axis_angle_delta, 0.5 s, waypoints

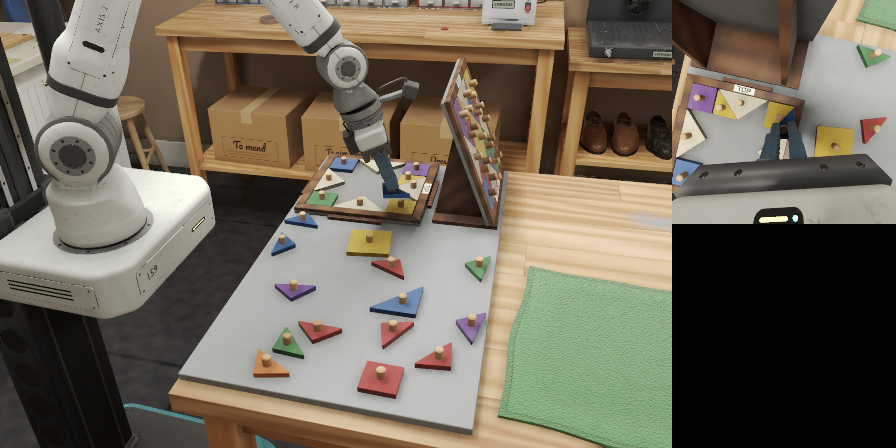R 510 211 985, 32 11 -94, 34 -94 0, 11. Base. Camera 752 -755 1504, -29 80 -52, 95 31 -5

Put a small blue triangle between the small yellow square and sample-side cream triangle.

position: -0.2 5.7 -1.4; rotation: 0.03 0.02 -1.00 14.9; gripper: 0.0
base: 0.0 0.0 0.0
